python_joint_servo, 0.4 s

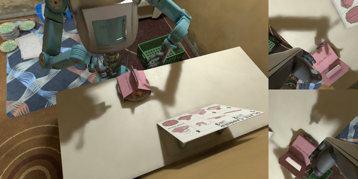R joints 38 31 -31 126 68 -96 156, 406 -56 185, 10 94 -33, 0 -33 -94, 0, tips 21 44 80, 18 47 124, 6 44 74. L joints 30 55 -22 125 87 -84 142, 396 164 187, 8 -95 -31, 0 -31 95, 41, tips 15 -19 125, 21 -75 126, 4 -75 125. Torso joints 310. Base. Camera 854 -125 852, -42 19 -89, 32 95 5
right.servo_j([0.667, 0.536, -0.547, 2.194, 1.186, -1.677, 2.728])
right.gripper.move(0.000)
right.move_thumb(0.021, 0.044, 0.080)
right.move_index(0.018, 0.047, 0.124)
right.move_middle(0.006, 0.044, 0.074)
left.servo_j([0.531, 0.958, -0.384, 2.190, 1.524, -1.464, 2.470])
left.gripper.move(0.041)
left.move_thumb(0.015, -0.019, 0.125)
left.move_index(0.021, -0.075, 0.126)
left.move_middle(0.004, -0.075, 0.125)
torso.move(0.310)
base.move(0.000, 0.000, 0.000)

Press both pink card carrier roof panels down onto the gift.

finish()
